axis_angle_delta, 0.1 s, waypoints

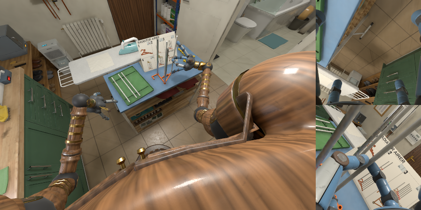R 746 -477 243, 73 69 -2, 68 -73 -5, 2, tips 0 -12 177, 142 0 161, 0 10 177, -136 1 166. L 640 209 100, 38 -7 -92, -92 2 -38, 195, tips 0 110 179, 110 0 179, 0 -110 179, -110 0 179. Base. Camera 95 -29 854, 43 -20 -88, -42 -91 0

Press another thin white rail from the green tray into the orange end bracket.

right position: 5.0 0.4 -1.6; rotation: -0.41 -0.91 0.07 2.7; gripper: 0.0; thumb: 0.0 3.2 -2.5; index: -0.9 0.0 0.7; middle: 0.0 -4.3 -4.0; ring: 0.7 0.0 0.5
left position: 0.0 0.0 0.0; rotation: 0.03 0.96 -0.28 0.2
base: 0.0 0.0 0.0
